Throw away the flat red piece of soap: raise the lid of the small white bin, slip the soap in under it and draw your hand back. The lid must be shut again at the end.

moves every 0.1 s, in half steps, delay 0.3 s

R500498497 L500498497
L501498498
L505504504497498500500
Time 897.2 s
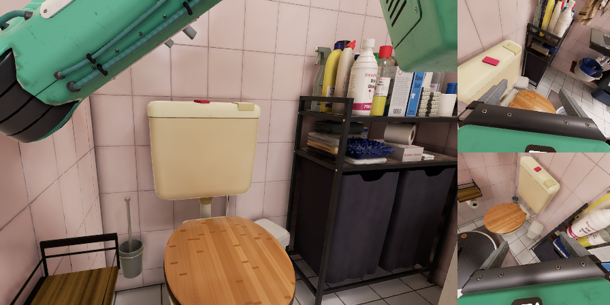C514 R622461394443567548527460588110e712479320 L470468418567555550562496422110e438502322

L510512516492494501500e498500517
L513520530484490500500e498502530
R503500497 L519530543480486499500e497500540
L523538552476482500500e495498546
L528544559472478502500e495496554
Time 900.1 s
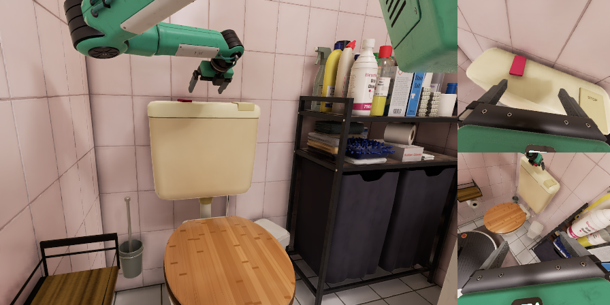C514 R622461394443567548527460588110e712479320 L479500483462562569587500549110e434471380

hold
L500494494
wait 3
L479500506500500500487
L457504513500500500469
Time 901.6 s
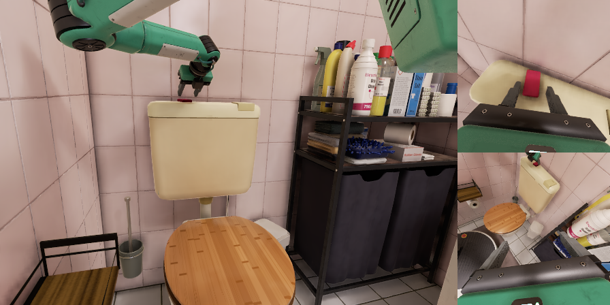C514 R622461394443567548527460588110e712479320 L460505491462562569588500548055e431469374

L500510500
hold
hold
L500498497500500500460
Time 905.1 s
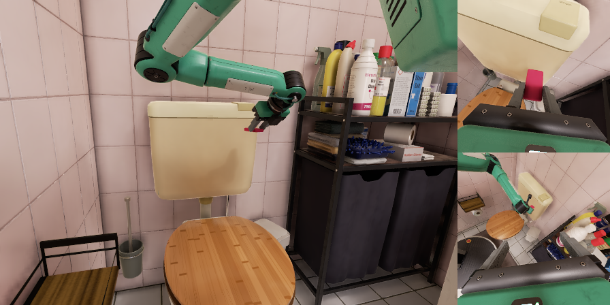C514 R617426397443567547527460588110e707454339 L529538463465568564588500548038e461482405

R494456500 L574578506e584532528
R494456500 L574578506e585536521
R493456499 L573580505498502499500e586538517
R493458499 L573580505497502497500e587534512
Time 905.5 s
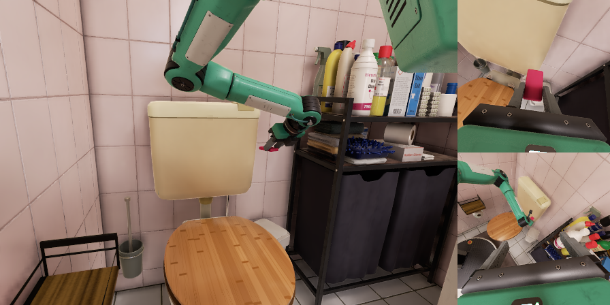C514 R616417398443567547527460588110e705447343 L544555465466570563588500548038e477488412

R496460499 L573580505e595520516
R496460499 L573582505497500497500e604506521
R496466499 L565582504e608500519
R496468499 L561584503497502497500e609500512
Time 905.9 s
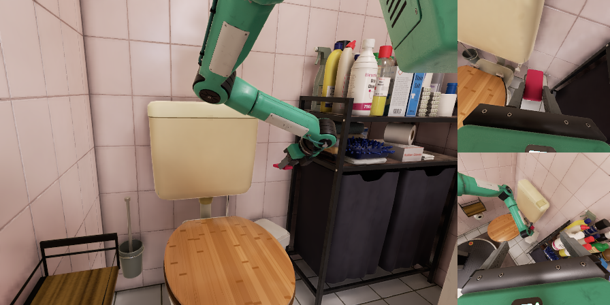C514 R614409398443567547527460588110e702440345 L559573466467571562588500548038e496494416

R496474499 L548586499497502497500e604504503
R496478499 L535584496e596510493
R497484497 L522568493498500499500e571518485
R498486499 L514546493
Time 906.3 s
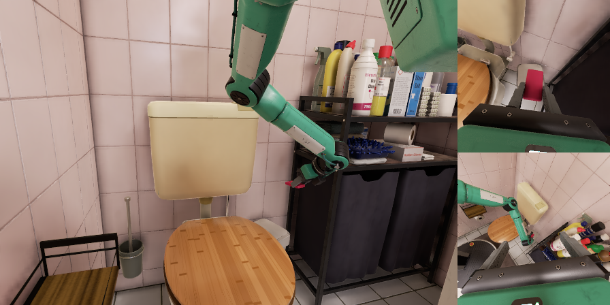C514 R614402399443567548527460588110e700435347 L572592467468573560588500547038e518494418

L504524495498500499500
R497496497
hold
hold
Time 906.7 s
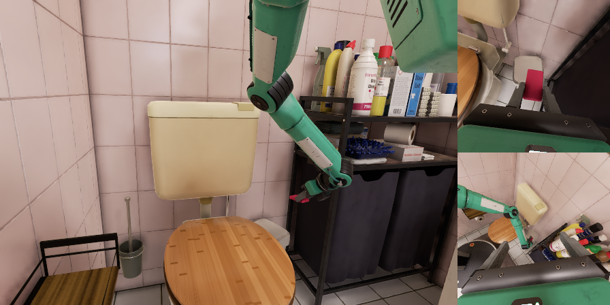C514 R613400399443567548527460588110e699433348 L575604466468574559588500548038e528498415

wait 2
R498498496
L497498500
hold
R498498496
hold
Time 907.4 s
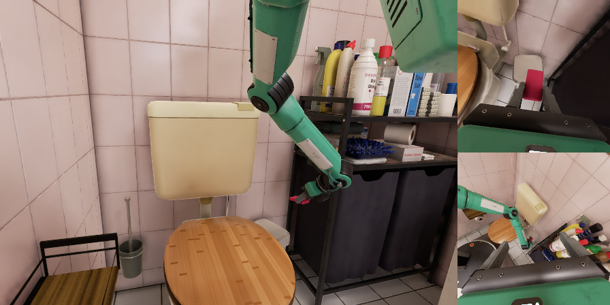C514 R613400399443567548527460588110e699433348 L575604466468574559588500548038e528498415

hold
R500500497 L501500498
R500508497e500514500 L501508498e504512498
R500520497e500528500 L500518497e503524500
R500532497e500538500 L498530499e503534500
R498540499e500546500 L500540500e505542497
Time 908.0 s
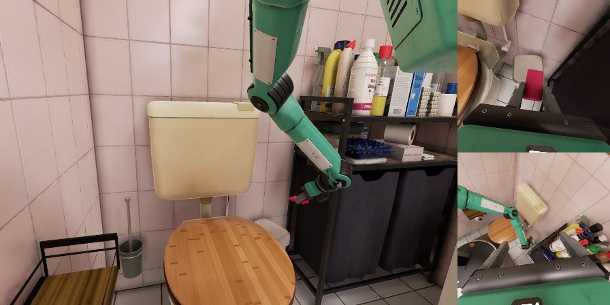C514 R613400399443567548527460588110e700434348 L575605466468574559588500548038e528499415

R498550499e503554500 L500550500e508552494
R500556497e504558498 L498554499e509556492
R500550497e503554500 L498548499e507550495
R500542497e500548500 L501540498e504546498
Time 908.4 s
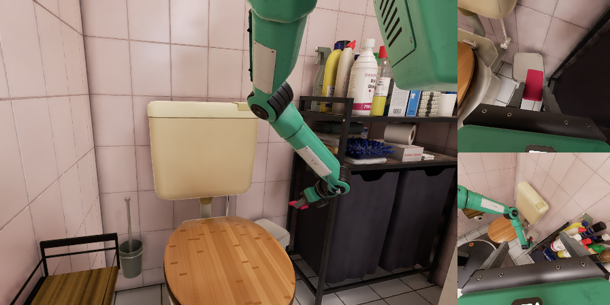C514 R613409399443567548527460588110e700443347 L575613466468574559588500548038e529507415

R498540496e500546500 L501538498e503546500
R498542496e500548500 L500542497e503548500
R500542497e500550500 L498542499e503548500
R498546499e500552500 L500544500e505548497
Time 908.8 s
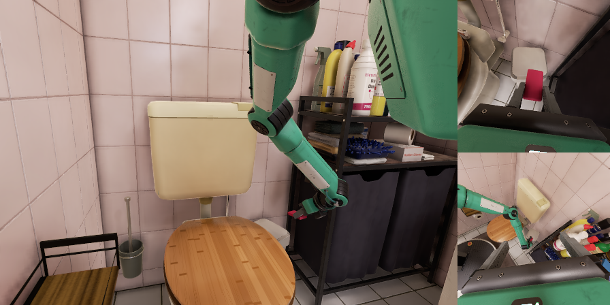C514 R613418399443567548527460588110e700453347 L575622466468574559588500548038e529517415

R498542499e500548500 L500542500e504546498
R500544497e500550500 L500544497e505548497
R500542497e500548500 L498540499e503546497
R500542497e500546500 L501540498e503546497
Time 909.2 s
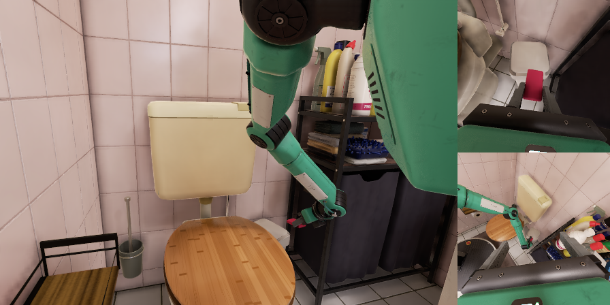C514 R613428399443567548527460588110e700462347 L575632466468574559588500548038e529527415

R498540499e500546500 L500538500e503544500
R500542497e500548500 L500542500e504546498
R500540497e500546500 L498540499e503544500
R500540497e500546500 L500540497e501546498
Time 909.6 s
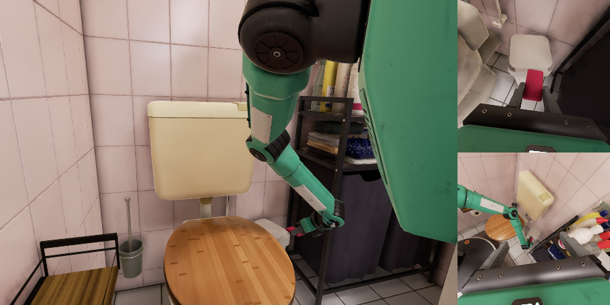C514 R613437399443567548527460588110e700471347 L575641466468574559588500548038e529536415

R498534499e499542502 L500534500e499542502
R497526497e497534503 L500526500e497534503
R497514497 L500512500e500520503
L498502499
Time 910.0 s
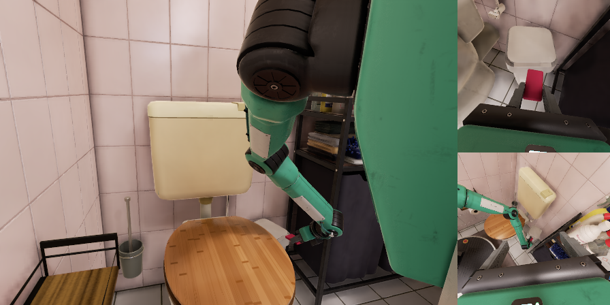C514 R613446399443567548527460588110e700480347 L575650466468574559588500548038e528545415

hold
R500500497
hold
hold
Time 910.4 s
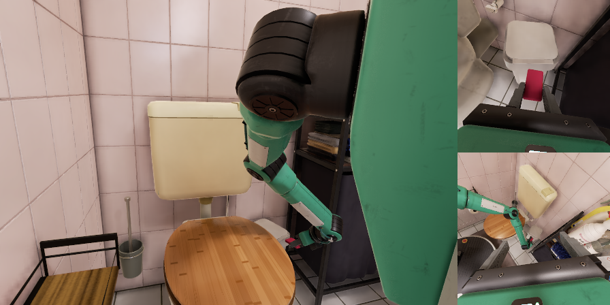C514 R613449399443567548527460588110e699482348 L575653466468574559588500548038e528547416

L487516499490500494500
L476534503478500489500
L469540508475500486500
L472534510478502489500
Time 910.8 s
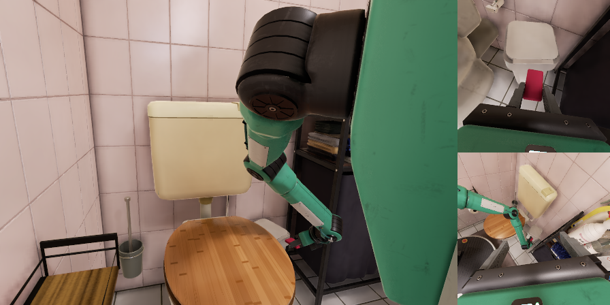C514 R613449399443567548527460588110e699482348 L574654466469576557588500548038e527547416

L474520515485502493500
L481506518
L490490515498500499500
L492478509
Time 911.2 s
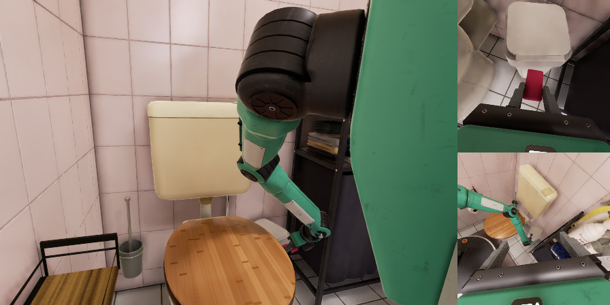C514 R613449399443567548527460588110e699482348 L569661468475586546588500547038e522548415

L496470505
L499468502
L496470507
L492476512
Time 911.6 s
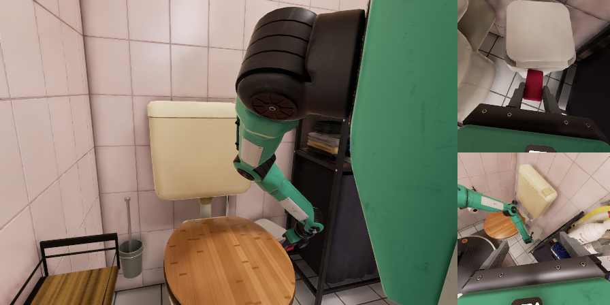C514 R613449399443567548527460588110e699482348 L566659471477587544588500547038e519546417

L488486516507500504500
L489492519518500510500
L488494516527498515500
L492494512531500516500
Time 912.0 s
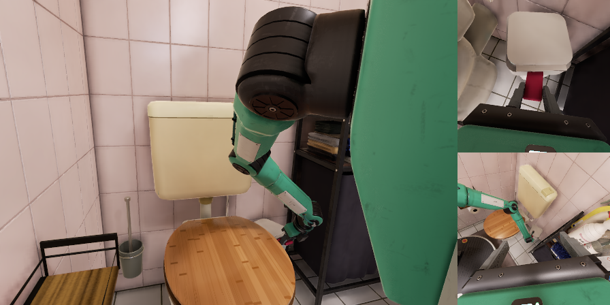C514 R613449399443567548527460588110e699482348 L566654473476586544588500547038e517543418

L492494512534500516500e546512490
R500498497 L493492515534500516500e555508489
L486486528528500514500e542508491
L477486538516500509500e519508493
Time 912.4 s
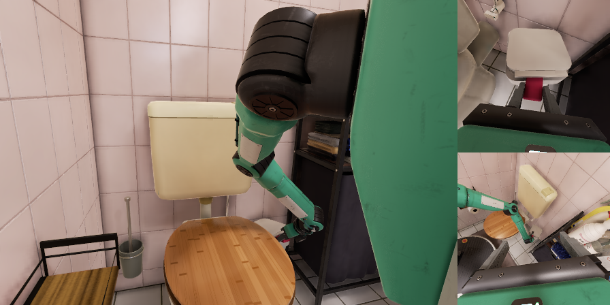C514 R613449399443567548527460588110e699482348 L563653476468574559588500547038e523546417

L471486546e503500500
L469486547
L470488543498500499500
L477488536
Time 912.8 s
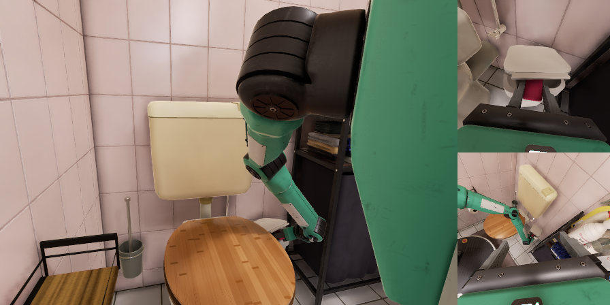C514 R613449399443567548527460588110e699482348 L560652483462561570588500547038e528546416

L486492519
hold
L498496499
hold
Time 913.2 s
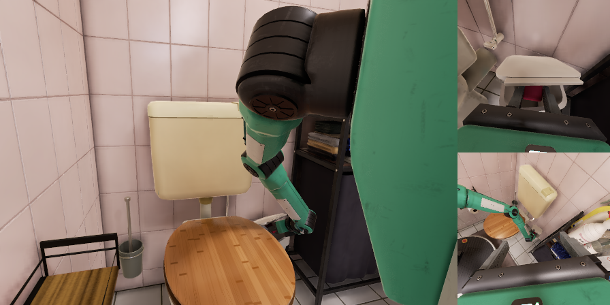C514 R613449399443567548527460588110e699482348 L554650491463562569588500547038e526545417

L500496500500500500519
hold
hold
hold
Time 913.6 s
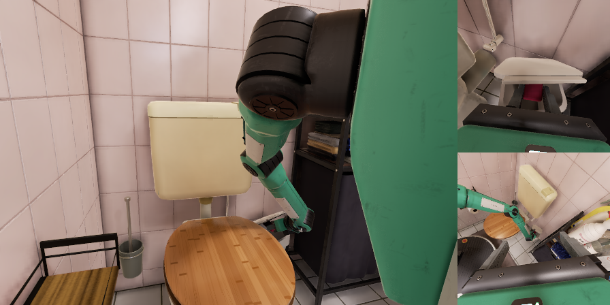C514 R613449399443567548527460588110e699482348 L554650491463562569588500547048e526545417

L501500496
L507508485496500499500
L517518475491500495500
L523526467487500494500
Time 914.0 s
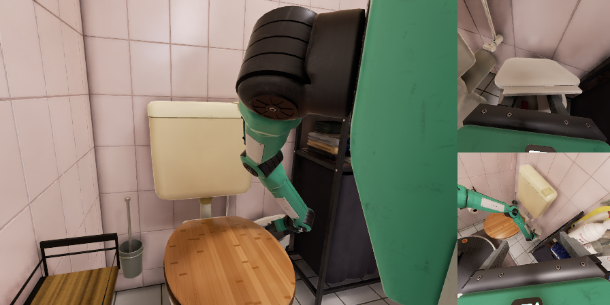C514 R613449399443567548527460588110e699482348 L554650491463562569588500547057e526545417

L524528463487500494500
L523528464490500494500
L520528467491500495500
L515526473494500498500
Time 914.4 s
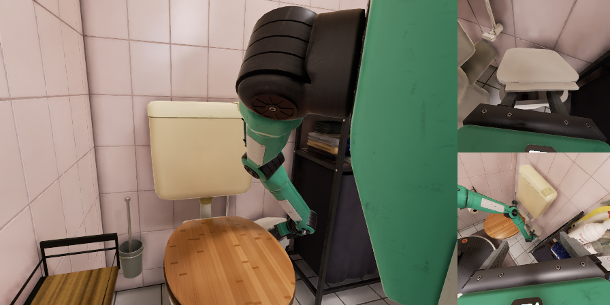C514 R613449399443567548527460588110e699482348 L559656484465569564588500547057e527547416

L513522479
L509520484498500499500
L508516488
L504508493
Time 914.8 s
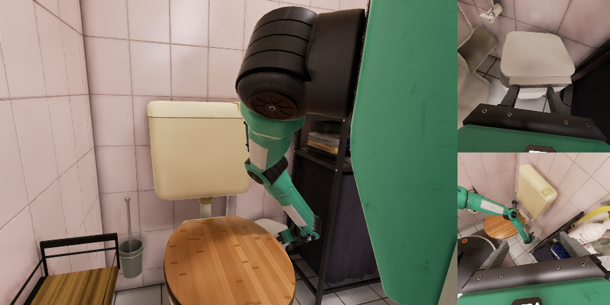C514 R613449399443567548527460588110e699482348 L562661480467572561588500548057e530550413

L504504493
hold
L501502496
L505502491
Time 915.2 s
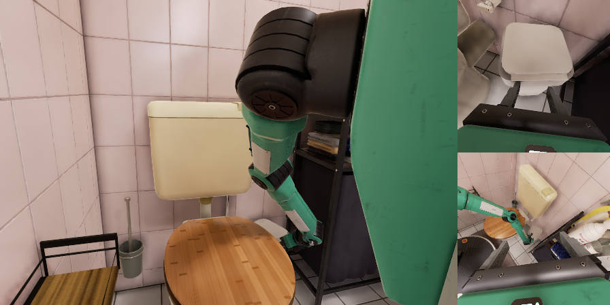C514 R613449399443567548527460588110e699482348 L563664478467572561588500548057e532552411

L509502484
L514498472
L520492462
L528476456
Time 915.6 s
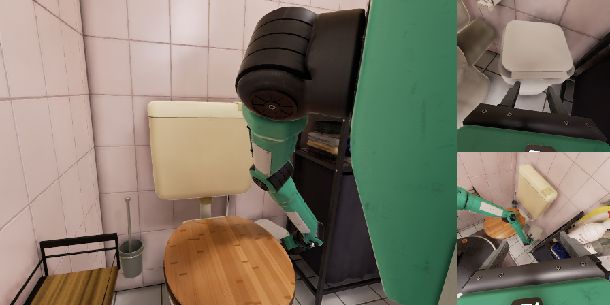C514 R613449399443567548527460588110e699482348 L564665476467572561588500548057e532553410

L531462453
L531458455
L527462460e500480516
L520470467e504484511
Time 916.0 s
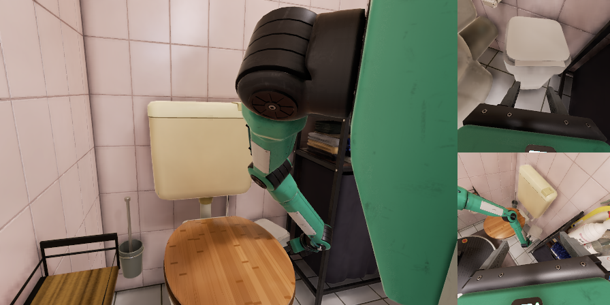C514 R613449399443567548527460588110e699482348 L569660468467572561588500547057e530550413

L515478476
L508488488500500500500
hold
L500498500
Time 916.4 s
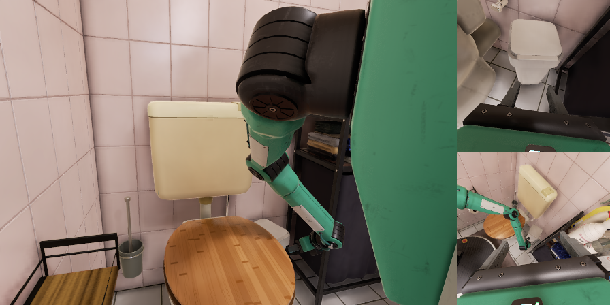C514 R613449399443567548527460588110e699482348 L574654461467572561588500547057e529547416

hold
hold
hold
hold
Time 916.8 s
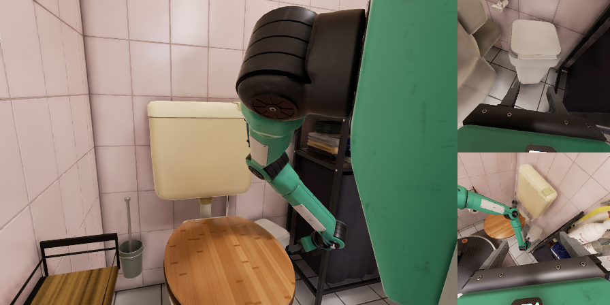C514 R613449399443567548527460588110e699482348 L575654460467572561588500547057e530547416

hold
hold
hold
hold
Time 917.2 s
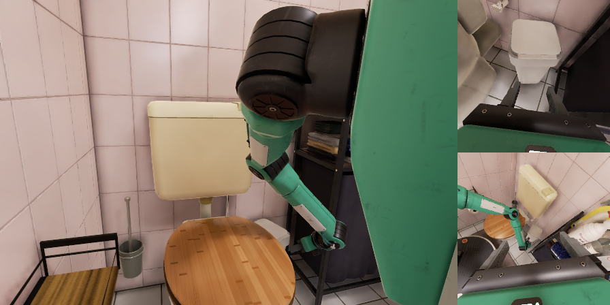C514 R613449399443567548527460588110e699482348 L575654460467572561588500547057e530547416

hold
hold
hold
hold
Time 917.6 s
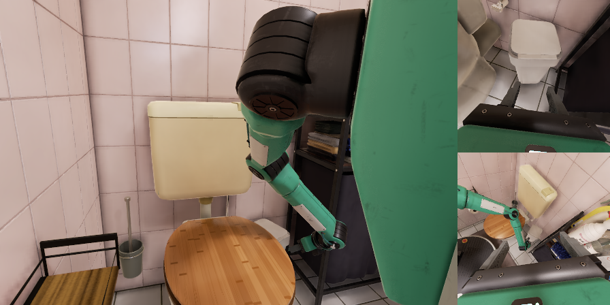C514 R613449399443567548527460588110e699482348 L575654460467572561588500547057e530547416

done
